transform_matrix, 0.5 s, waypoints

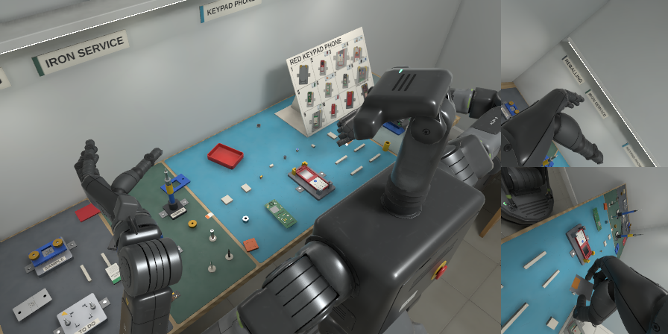R 399 -389 915, 53 -17 -83, -5 97 -24, 19, tips 17 23 107, 17 69 108, 7 45 63, -10 43 56, -22 42 51. L 359 339 1300, 70 -71 7, -72 -70 -1, 96, tips 15 12 123, 21 -106 124, 4 -106 125, -13 -107 122, -28 -104 102. Base. Camera -148 469 1743, 54 -45 -71, -63 -78 1
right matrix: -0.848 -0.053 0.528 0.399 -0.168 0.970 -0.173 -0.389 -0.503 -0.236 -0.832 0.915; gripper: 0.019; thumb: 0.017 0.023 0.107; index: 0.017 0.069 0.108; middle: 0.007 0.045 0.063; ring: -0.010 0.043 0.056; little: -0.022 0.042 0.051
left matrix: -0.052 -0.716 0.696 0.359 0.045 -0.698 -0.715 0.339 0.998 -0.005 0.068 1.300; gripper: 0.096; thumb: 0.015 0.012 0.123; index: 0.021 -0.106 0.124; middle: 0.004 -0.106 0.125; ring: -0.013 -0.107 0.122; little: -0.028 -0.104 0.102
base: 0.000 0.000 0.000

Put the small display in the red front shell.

right matrix: -0.937 -0.019 0.350 0.408 -0.026 1.000 -0.016 -0.258 -0.349 -0.024 -0.937 0.878; gripper: 0.004; thumb: 0.017 0.028 0.105; index: 0.018 0.062 0.106; little: -0.021 0.041 0.051
left matrix: -0.049 -0.716 0.696 0.360 0.045 -0.698 -0.715 0.339 0.998 -0.004 0.067 1.300
